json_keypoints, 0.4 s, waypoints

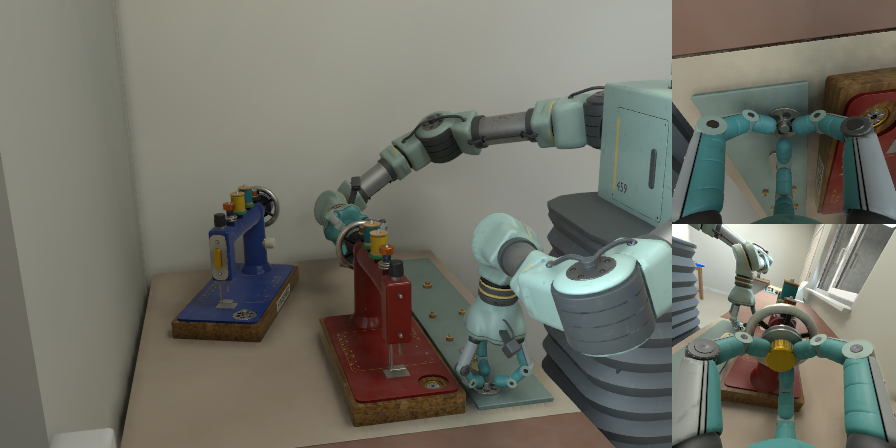R 539 -211 167, -6 100 1, 97 6 -24, 26, tips 0 -24 132, 16 10 132, -15 12 132. L 378 94 21, 5 -10 -99, 89 46 0, 21, tips 0 19 133, 16 -9 133, -16 -9 133. Base. Camera 711 1112 600, -10 -95 -29, -99 11 -3
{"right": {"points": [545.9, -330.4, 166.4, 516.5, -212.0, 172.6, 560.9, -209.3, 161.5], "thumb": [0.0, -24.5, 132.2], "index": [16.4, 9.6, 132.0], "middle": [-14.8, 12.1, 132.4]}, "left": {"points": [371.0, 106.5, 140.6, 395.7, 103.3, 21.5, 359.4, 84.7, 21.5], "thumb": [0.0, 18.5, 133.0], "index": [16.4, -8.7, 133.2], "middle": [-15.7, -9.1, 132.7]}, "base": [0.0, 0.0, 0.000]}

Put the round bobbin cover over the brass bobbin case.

{"right": {"points": [544.2, -330.8, 166.4, 521.8, -212.0, 170.8, 551.6, -210.1, 162.7], "thumb": [1.0, -9.3, 124.0], "index": [3.3, -3.3, 120.0], "middle": [-8.8, -6.9, 121.4]}, "left": {"points": [371.2, 105.8, 132.9, 390.0, 99.6, 13.7, 365.0, 87.0, 13.7], "thumb": [0.0, 11.6, 133.0], "index": [9.5, -5.5, 133.3], "middle": [-9.3, -5.4, 132.8]}, "base": [-0.4, 0.2, 0.000]}
